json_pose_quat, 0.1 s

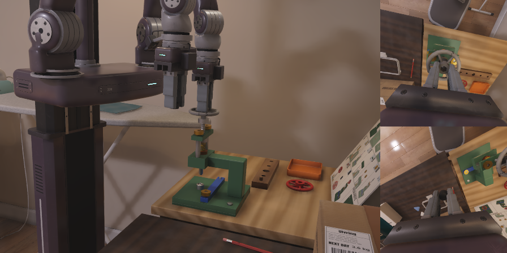R 369 -103 308, -1 0 -100, -1 100 0, 21. L 329 86 267, 0 0 -100, -26 97 0, 24. Base. Camera 906 -805 469, -56 80 -24, 81 58 4
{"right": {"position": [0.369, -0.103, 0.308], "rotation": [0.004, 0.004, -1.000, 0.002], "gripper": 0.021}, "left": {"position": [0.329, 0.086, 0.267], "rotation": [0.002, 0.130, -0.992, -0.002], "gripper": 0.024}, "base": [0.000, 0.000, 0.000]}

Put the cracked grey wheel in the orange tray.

{"right": {"position": [0.368, -0.103, 0.308], "rotation": [0.003, 0.004, -1.000, 0.003], "gripper": 0.000}, "left": {"position": [0.332, 0.093, 0.296], "rotation": [0.003, 0.130, -0.992, -0.003], "gripper": 0.000}}
